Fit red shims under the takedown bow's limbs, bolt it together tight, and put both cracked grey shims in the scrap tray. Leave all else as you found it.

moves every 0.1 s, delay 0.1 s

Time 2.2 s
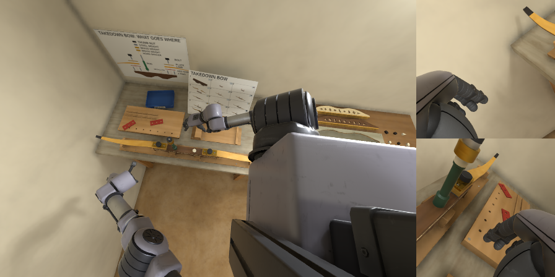C568 R480710348500600500401500515096t515488623i526605624m505606625r484606622l460602603e578631333 L388710275500600500599500485096t515512623i526395624m505394625r484394622l460398603e459616220 E418568

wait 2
Lr501511501l500502501
Lr504542494l505524507
Lr505563467l511553495
Lr503549448l512559467
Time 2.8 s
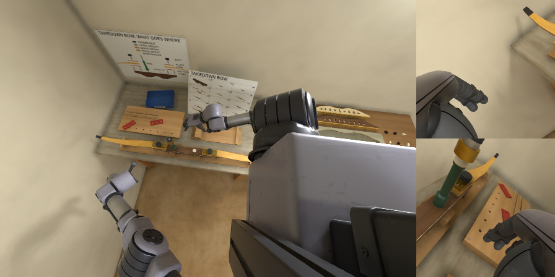C568 R480710348500600500401500515096t515488623i526605624m505606625r484606622l460602603e578631333 L388710275500600500599500485096t515512623i526395624m505394625r488439613l466427609e459616220 E418568

Lr501520458l507537454
Lr500503480l501509467
Lr500501493l499498486
Lr500500495l500499494
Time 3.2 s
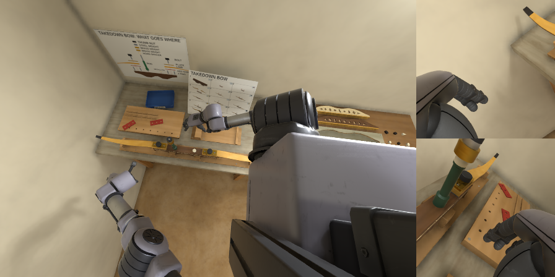C568 R480710348500600500401500515096t515488623i526605624m505606625r484606622l460602603e578631333 L388710275500600500599500485096t515512623i526395624m505394625r489461569l473462563e459616220 E418568

hold
Rr501490501l500498501
Rr504458494l505476507
Rr505437467l511447495
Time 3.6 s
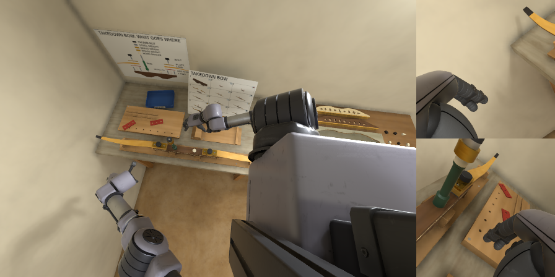C568 R480710348500600500401500515096t515488623i526605624m505606625r485589622l462595607e578631333 L388710275500600500599500485096t515512623i526395624m505394625r489460566l473463560e459616220 E418568

Rr503450447l512441467
Rr501480458l507463454
Rr500498478l501491467
Rr500500492l499502486
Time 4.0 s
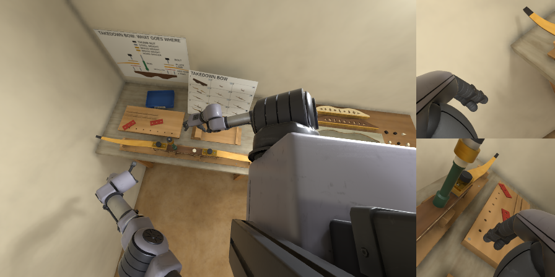C568 R480710348500600500401500515096t515488623i526605624m505606625r489540570l473536566e578631333 L388710275500600500599500485096t515512623i526395624m505394625r489460566l473463560e459616220 E418568

Rr500500496l500501494
L499500500
L495498499500501503500
L488495498501502506500
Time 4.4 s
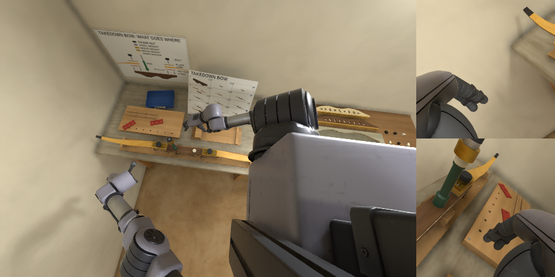C568 R480710348500600500401500515096t515488623i526605624m505606625r489540566l473537560e578631333 L388710275499600500599501484096t515512623i526395624m505394625r489460566l473463560e459616220 E418568

L478490498502504511500
L472487498502506515500
L467482498503509518500
L464477498503512521500e495500492
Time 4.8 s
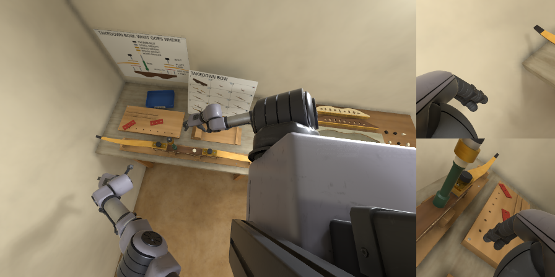C568 R480710348500600500401500515096t515488623i526605624m505606625r489540566l473537560e578631333 L376704275479598504595522476096t515512623i526395624m505394625r489460566l473463560e458617218 E418568

L463472498503514523500e493498491
L466468499503517524500e494500490
L471468498503520523500
L477469496502524523500
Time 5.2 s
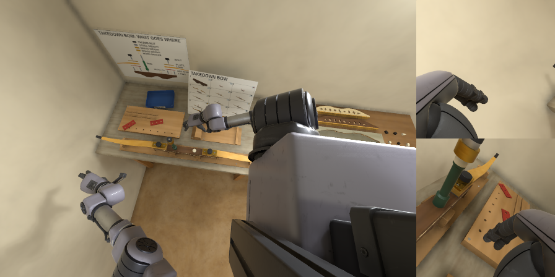C568 R480710348500600500401500515096t515488623i526605624m505606625r489540566l473537560e578631333 L360690275450585518573552456096t515512623i526395624m505394625r489460566l473463560e455616213 E418568

L485474493500526520500e495505484
L494481488498528516500e496505484
L503490481495530510500e495505480
L510500471491531505500e494504478
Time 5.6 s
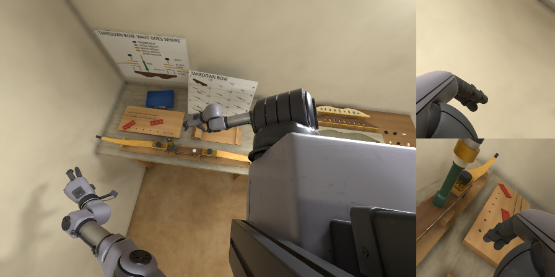C568 R480710348500600500401500515096t515488623i526605624m505606625r489540566l473537560e578631333 L356681270443572538535564432096t515512623i526395624m505394625r489460566l473463560e453618206 E418568

L515508462487529499500e494503478
L519515453484526494500e495503478
L522518444481523490500e495503479
L522518439480519487500e496501480
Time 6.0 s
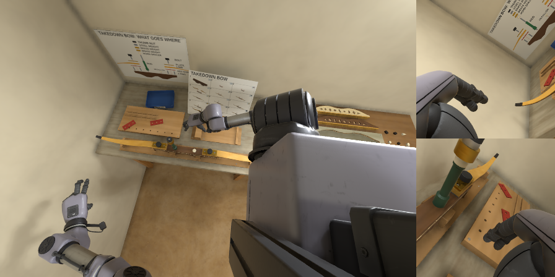C568 R480710348500600500401500515096t515488623i526605624m505606625r489540566l473537560e578631333 L364687251464584539507545411096t515512623i526395624m505394625r489460566l473463560e451619197 E418568

L521515436479515485500e495500481
L520512437479512485500
L519508442480508486500
L516504449483505487500
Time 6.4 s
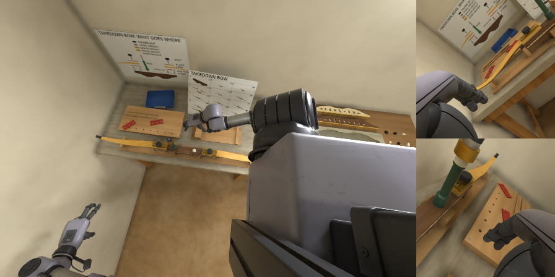C568 R480710348500600500401500515096t515488623i526605624m505606625r489540566l473537560e578631333 L374693224488598516496516401096t515512623i526395624m505394625r489460566l473463560e450620189 E418568

L513502458486503489500
L508499471490502493500
L505499483493501496500
L503500493
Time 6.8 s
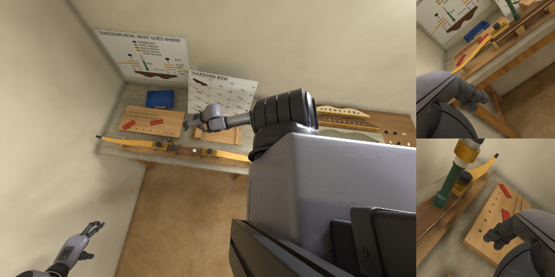C568 R480710348500600500401500515096t515488623i526605624m505606625r489540566l473537560e578631333 L378693209499600501494501400096t515512623i526395624m505394625r489460566l473463560e449620186 E418568

L500500499499500499500
hold
hold
hold
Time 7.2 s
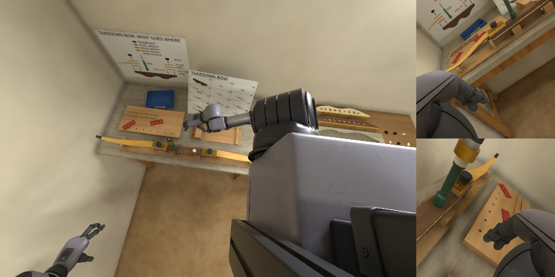C568 R480710348500600500401500515096t515488623i526605624m505606625r489540566l473537560e578631333 L378693209500600500494500400096t515512623i526395624m505394625r489460566l473463560e449619186 E418568

hold
R488484505500493500500t500503501i500497501m500497500 L500500500
R477471509500486500500t500506501i499494501m500493500
R481475509500489500500t500509501i499491501m500491500
R494491502t500510501i499490500m500490500
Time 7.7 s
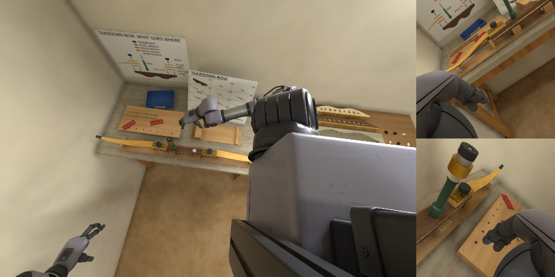C568 R473701351500600500400500502090t515494624i525598626m505600625r489540566l473537560e574625343 L378693210500600500494500400096t515512623i526395624m505394625r489460566l473463560e449619186 E418568

Rt500510500i499490500m500490500
Rt500511500i499490500m500489500
Rt500511500i499490500m500489500
Rt500510500i499490500m500489500
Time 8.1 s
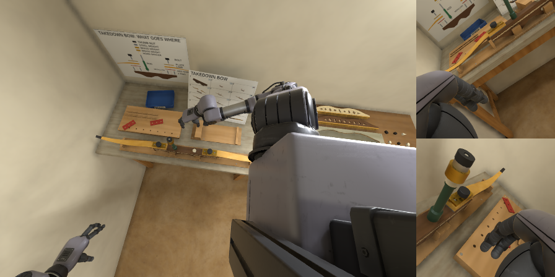C568 R473701351500600500400500502063t515507625i524585626m505586625r489540566l473537560e574625344 L378693209500600500494500400096t515512623i526395624m505394625r489460566l473463560e449619186 E418568

Rt500502500i500500499m500499500
Rt501517498i499493499m500492498r500500498l500500498 B501501497
Rt499500500i500497500m500497500r500500499l500500499 B502504491
Rt500501500i500496500m500496500r500500501 B503507484
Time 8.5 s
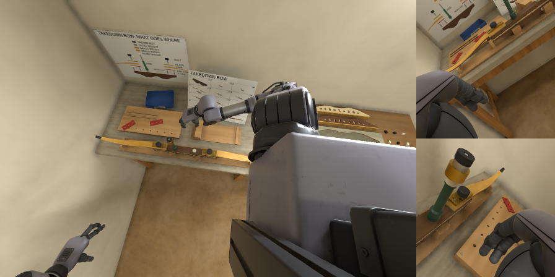C568 R474701351500600500400500503043t515519624i523578625m505578624r489540565l473537559e574625343 L378693210500600500493500400096t515512623i526395624m505394625r489460566l473463560e448619187 E418568

Rt500506499i500496500m500497500r500500501 B505510476
Rt502524495i499489499m500490498r500500498l500501498 B506513469
R499500500t499500500i500499500m500500501r500499500l500500501 B508516462
Rt499491501i500504500m500503501r500500501 B509518457
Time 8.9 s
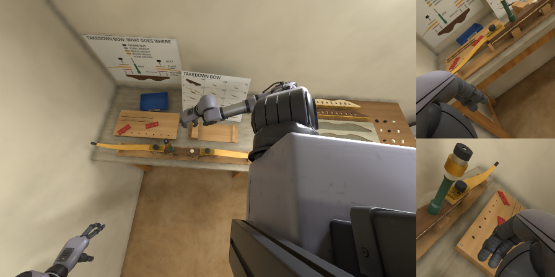C567 R476698351500600500400500503026t516530622i523571625m505572624r489540565l473538558e576622343 L379690211500600500492500400096t515512623i526395624m505394625r489460566l473463560e449616187 E418568

Rm500505501 B511521451
B512523445
B513525440
B515527434
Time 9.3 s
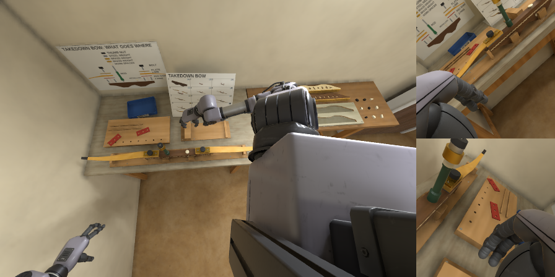C568 R479698350500600500400500506044t515517624i523577625m505577625r489540566l473537560e579622339 L379690211500600500490500400096t515512623i526395624m505394625r489460566l473463560e448616186 E418568

B516530430
B517531426
B518532422
B519533418
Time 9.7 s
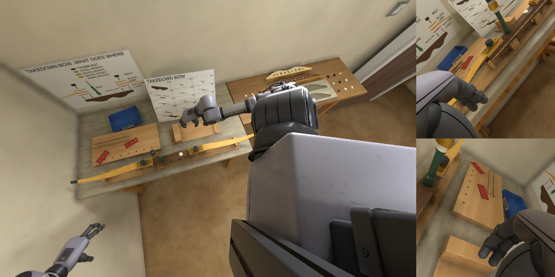C568 R477698350500600499400500507044t515517624i523577625m505577625r489540566l473537560e576621337 L374690213500600500488500401096t515512623i526395624m505394625r489460566l473463560e443615187 E418568

B519534418
B519535416
B519535414
B520535415
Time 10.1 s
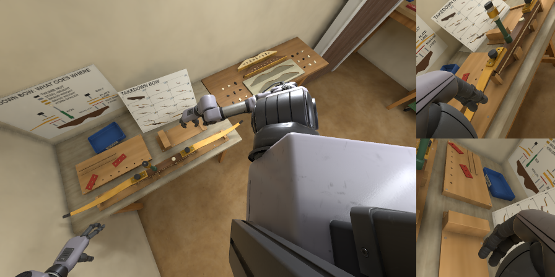C569 R480699347500600499400500508044t515517624i523577625m505577625r489540566l473537560e579623334 L376691211500600500488500401096t515512623i526395624m505394625r489460566l473463560e445617184 E418568

B520535414
B520535415
B519535414
B519534418
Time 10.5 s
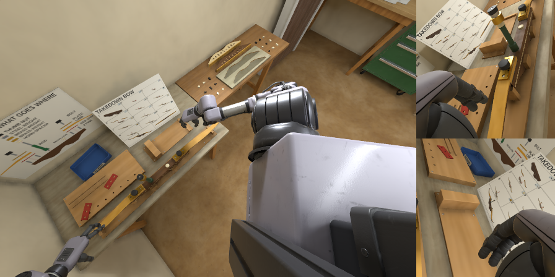C568 R478698349500600499400500507044t515517624i523577625m505577625r489540566l473537560e578622338 L377690212500600500489500401096t515512623i526395624m505394625r489460566l473463560e446616186 E418568

L500500500 B518533421
B517531424
B516529428
B516529431
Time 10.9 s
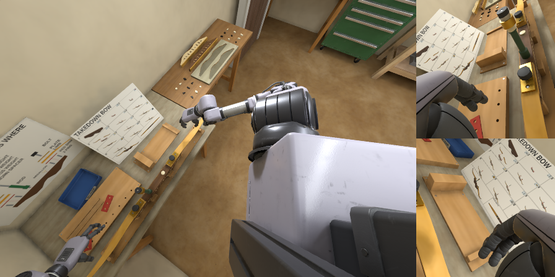C568 R479692348500600499400500506044t515517624i523577625m505577625r489540566l473537560e579616338 L379684210500600500490500400096t515512623i526395624m505394625r489460566l473463560e449610185 E418568

B514527437
B513525441
B512522445
B510520452
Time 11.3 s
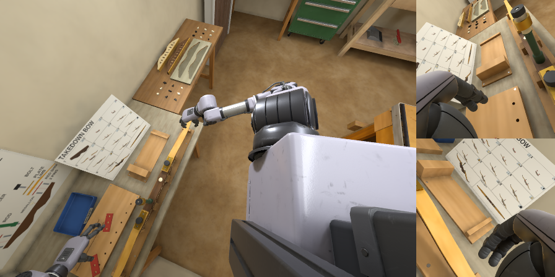C569 R477694348500600500400500504044t515517624i523577625m505577625r489540566l473537560e577617339 L379686209500600500491500400096t515512623i526395624m505394625r489460566l473463560e448611185 E418568

B509517459
B507515466
B506512473
B504509479
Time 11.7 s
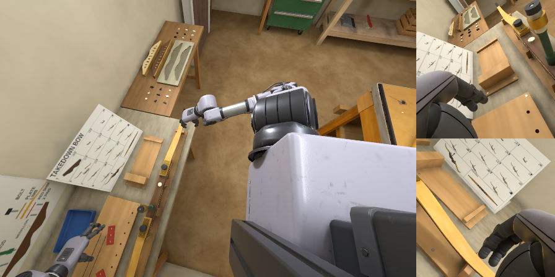C568 R474692347500600500400500503044t515517624i523577625m505577625r489540566l473537560e574616338 L377684206500600500493500400096t515512623i526395624m505394625r489460566l473463560e447610182 E418568

B503505486
B501503493
hold
hold
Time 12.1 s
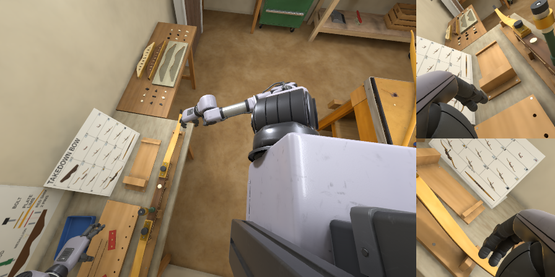C569 R476700345500600500400500501044t515517624i523577625m505577625r489540566l473537560e576624339 L382692203500600500495500400096t515512623i526395624m505394625r489460566l473463560e452618181 E418568

hold
hold
hold
E503500
E518498
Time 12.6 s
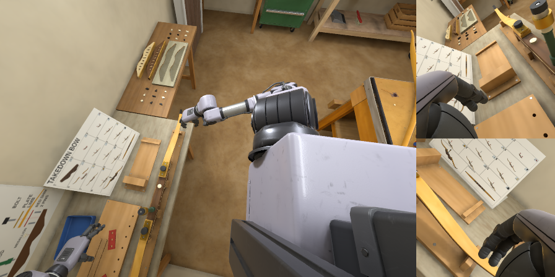C569 R476700346500600500400500501044t515517624i523577625m505577625r489540566l473537560e576624339 L382692203500600500495500400096t515512623i526395624m505394625r489460566l473463560e452618181 E418568

E545494
E577490
E608486
E633483
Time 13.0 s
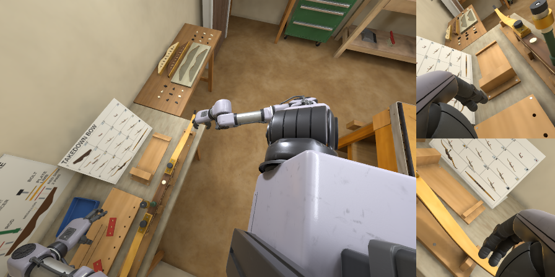C567 R493699351500600500401500516044t515517624i523577625m505577625r489540566l473537560e591623329 L379691224500600500480500402096t515512623i526395624m505394625r489460566l473463560e445617191 E433566

E651481
E659480
E658480
E645482
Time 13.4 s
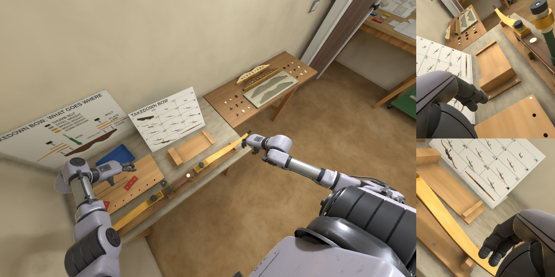C563 R559698336500600500428500569044t515517624i523577625m505577625r489540566l473537560e627622262 L393690295500600500428500431096t515512623i526395624m505394625r489460566l473463560e429616231 E471562

E623485
E594488
E561492
hold
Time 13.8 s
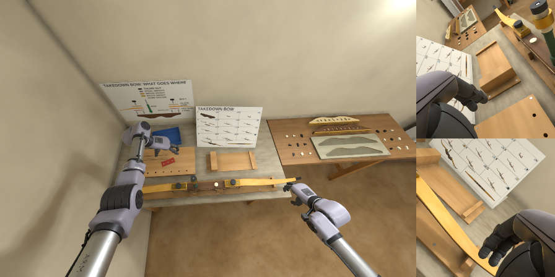C558 R602697289500600500477500597044t515517624i523577625m505577625r489540566l473537560e620620190 L440689345500600500402500481096t515512623i526395624m505394625r489460566l473463560e436615271 E497558

hold
hold
hold
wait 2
R491498507500493500500 L500498485500505500500t500499500i500501500m500501500
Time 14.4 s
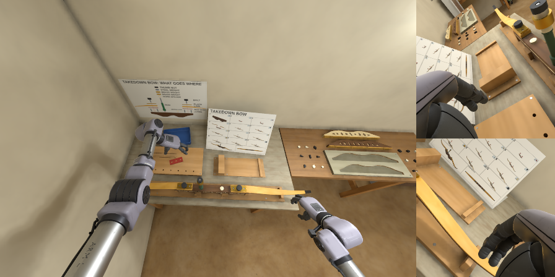C558 R607697277500600500488500599044t515517624i523577625m505577625r489540566l473537560e614621176 L453689350500600500400500492096t515512623i526395624m505394625r489460566l473463560e440615277 E500558

R482497513500486500500 L499497470500510500500t500496501i500504501m500504500
R478496516500482500500 L498498459500513500500t500493501i499507501m500508500
R477495517500481500500 L498496459500513500500t500491501i499509501m500510500
R477494519500481500500 L498496458499513500500t500490500i499510500m500510500
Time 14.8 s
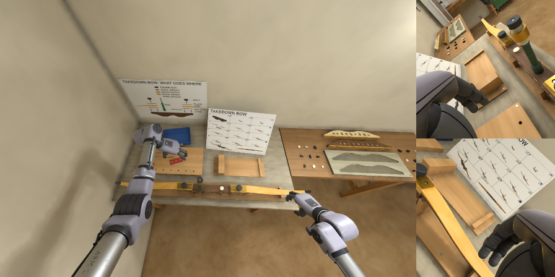C558 R600696282500600500468500595044t515517624i523577625m505577625r489540566l473537560e611627183 L452687338500600501400499506091t515506624i525401626m505400625r489460566l473463560e440631263 E500558

R477495517500481500500 L498496460499513500500t500490500i499510500m500510500
R477495518500481500500 L498497472499510499500t500490500i499510500m500511500
R477495518500481501500 Lt500489500i499510500m500511500
R477495519500481501500 Lt500489500i499510500m500511500
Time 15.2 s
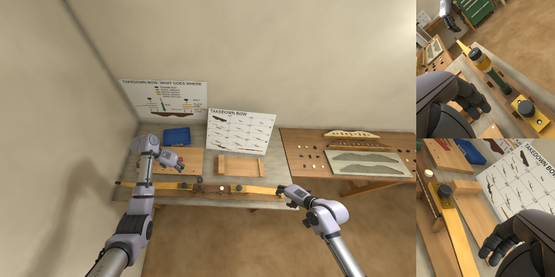C558 R590694290500600500443500582044t515517624i523577625m505577625r489540566l473537560e604635193 L451686324500600501402500521065t515494624i524414626m505414625r489460566l473463560e440638254 E500558

R477495518500481500500 L501500500499500500500t500491500i500502500m500504500l500500499
R477495517500481500500 Lt500501500i500500499
R477496517500481500500 Lt500501500i500503500m500502500
R477495518500481500500 Lt500499500i500501500m500501500
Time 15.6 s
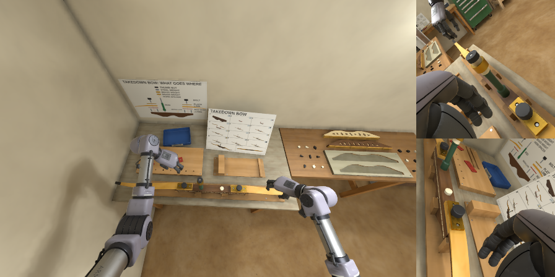C558 R580692297500600500422500562044t515517624i523577625m505577625r489540566l473537560e595642205 L452686324500600500402500521052t515486624i524419625m505420625r489460566l473463559e440637254 E500558

R476495518499481500500 Lt501479497i499509499m500510498r500500498l500500499
R477495518499481500500 Lt500499500i500501500m500501500r500501500l500500501
R477495518500481500500 Lt500501500i500501500m500501500r500500501l500500501
R477495518500481500500 Lt499508501i500498500m500497501r500500501
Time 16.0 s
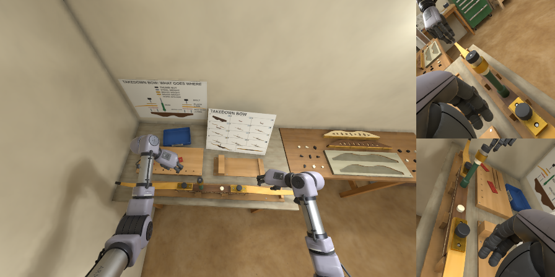C558 R570690305500600500407500538044t515517624i523577625m505577625r489540566l473537560e583646221 L452686324500600500402500521038t516478624i523425625m505425625r489460565l473463559e440637254 E500558

R476495518500481500500 Li500499500
R476495518500481500500
R476495518500481499500
R477495518499482499500
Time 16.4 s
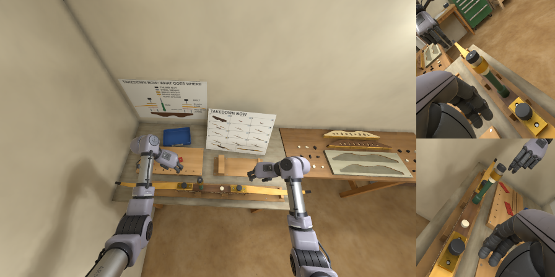C558 R560688313500600500401499510044t515517624i523577625m505577625r489540566l473537560e571645237 L452686324500600500402500521045t515483624i523423625m505423625r489460566l473463560e440637254 E500558

R478495517499482500500
R485497512500487500500
hold
R499500500
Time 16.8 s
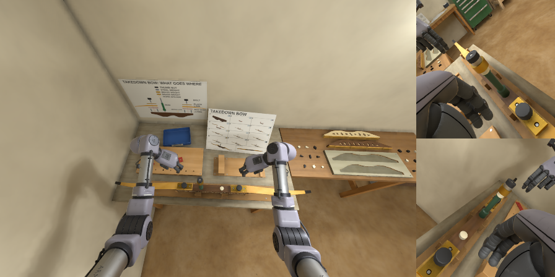C558 R552686319500600500401500488044t515517624i523577625m505577625r489540566l473537560e563641247 L452686324500600500402500521045t515483624i523423625m505423625r489460566l473463560e440637254 E500558

hold
R500501499t500501500m500499500 L500500500t500499500i500501500m500501500
R494512490500496500500i500499500 L507509492500499500500
R485526479500490500500 L516520482500498500500
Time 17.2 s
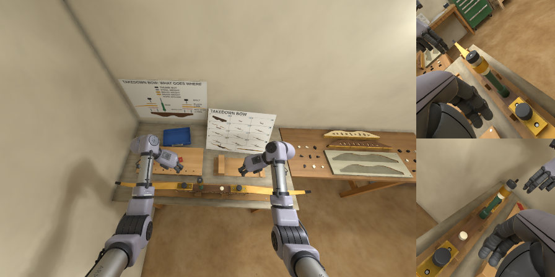C558 R552687318500600500401500488044t515518624i523577625m505576625r489540566l473537560e562642245 L452686324500600500402500521044t515483624i523424625m505424625r489460566l473463560e441638253 E500558

R480535472500487500500 L521527475500498500500
R479537472500487500500 L522528475500497500500
R485531480500491500500 L519526479
R491525489500495500500 L517526481500498500500
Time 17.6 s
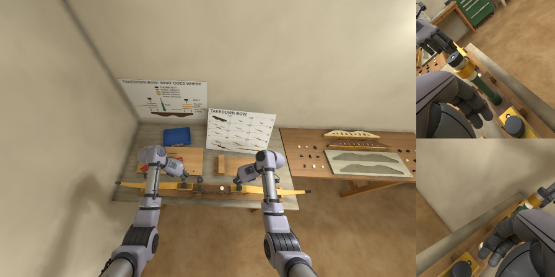C558 R544701307500600500404500471043t515518624i523576625m505576625r489540566l473537560e554645240 L461697314500600500402500518043t515482624i523424625m505424625r489460566l473463560e447644243 E500558

R497521496500497499500 L512523488
R499520499 L507519494
R499514500 L501517499
L500516500
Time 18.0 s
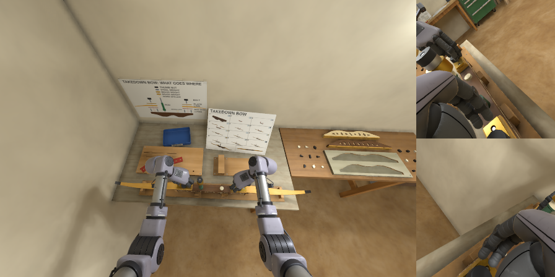C558 R542710305500600500406500467043t515518624i523576625m505576625r489540566l473537560e553645241 L465707309500600500401500516043t515482624i523424625m505424625r489460566l473463560e449645240 E500558

L500511500
hold
hold
R500500501m500499500 L499500500t500499500i500501500m500501500
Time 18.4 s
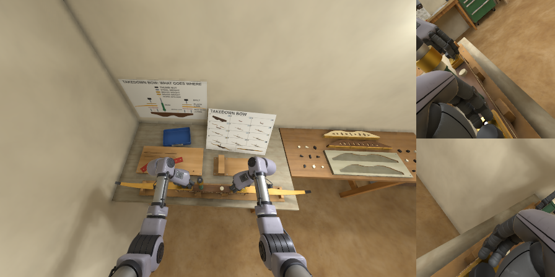C558 R542711305500600500406500467043t515518624i523576625m505576625r489540566l473537560e553645240 L465711309500600500401500516043t515482624i523424625m505424625r489460566l473463560e449645240 E500558

Rt500504500i500496500m500496500 L499500501500499500500t500496500i500504500m500505500
Rt500507500i499493500m500492500 L499500502t500492500i499508500m500508500
R500500501t500510500i499490500m500495500 L499500501500500500500t500490500m500505500
Rt500503500i500496500m500495500 Lt500496500i500505500m500505500
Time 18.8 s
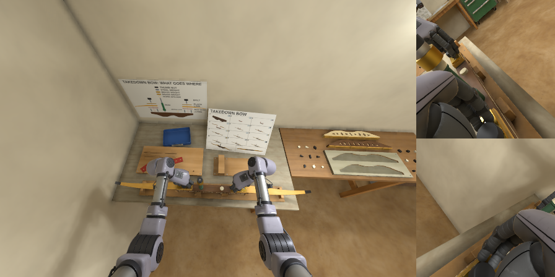C558 R542711306500600500406500467030t515524624i522569625m505569625r489540566l473537560e553645241 L464711310500600500401500516029t515475624i522431625m505431625r489460566l473463560e449645240 E500558

Rt500499500i500496500m500496500 Lt500496500i500501500m500504500
Rt501515496i499493498m500493497r500500498l500500499 Lt501488497i499507498m500506498r500500499l500500499
R500500500500497500500t504532488i499484495m500485493r500500497l500500497 L500500500500497500500t502478493i499512497m500510496r500500497l500500497
R500500500500478500500t504535486i499483494m500484493r500500497 L500500500500478500500t503473489i499515495m500513494
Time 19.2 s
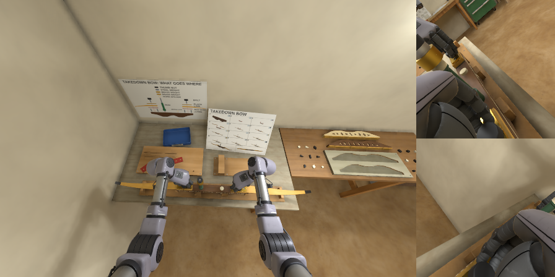C558 R542711306500600500406500466024t515527624i522566625m505566624r489540565l473537558e553644241 L464711310500600500401500514024t515472624i522432625m505434625r489460565l473463558e449645240 E500558

R499500500500457500500t504530489i499485495m500487495r500500497l500500497 L500500500500457500500t503476491i499514496m500511495r500500497l500500497
R499500500500446500500t504532487i499482494m500485494r500500497l500500498 L500500500501446500500t504474491i499515496m500513495r500500497l500500498
R499499500500448500500t503526491i499486496m500488495r500500498 L500500500501448500500t503479493i499512497m500510496r500500498
R499499499500465500500t501509498i500495499m500496499r500500501l500500501 L500499500501465500500t501493498i500504499m500503499r500500501l500500501
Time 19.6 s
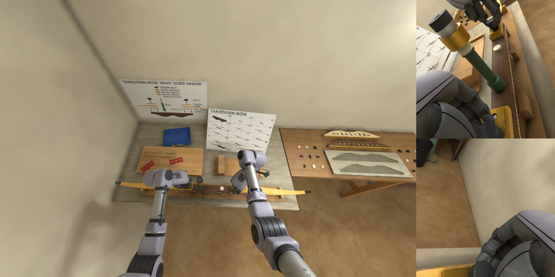C558 R542711306500600501449500414023t515528624i522566625m505565624r489540561l473537555e544636255 L464711310500600500414500448023t514472624i522433625m505434625r489460561l473463555e452650222 E500558

R499499500499486500500t500500499i500501500m500501500r500500502 Lt500500499i500499500m500499500r500500502
Rt499500500 Lt500501500m500499500
R500500500500500499500t499500500i500501500m500501500 Li500499500m500499500
Ri500501500m500501500 L500500500i500499500m500499500
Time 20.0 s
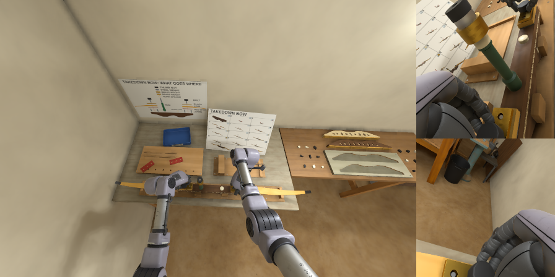C558 R542711306500600500460500408027t515525624i522568625m505567625r489540563l473537557e542634257 L464711310500600500421500439028t514474624i522431625m505433625r489460563l473463557e453651219 E500558

Rt500498500i500503500m500503500 Lt500502500i500497500m500497500
Rt500495500i500505500m500506500r500500501l500500501 Lt500505500i501494500m500495500r500500501l500500501
Rt500494500r500500502l500500502 Lt501507500i500496500m500495500r500500502l500500502
Rt500497500r500500502l500500502 Lt501504500r500500502l500500502
